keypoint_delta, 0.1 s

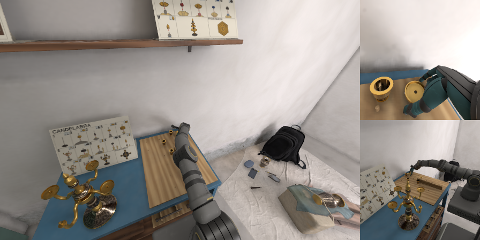R -9 686 762, -39 90 17, 40 0 91, 44, tips 13 1 104, 13 77 105, 5 37 62. Base. Camera 707, 0 59 81, 100 0 0

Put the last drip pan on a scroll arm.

R500500500503500507497500492t500505500i500494500m500500500 B500500500
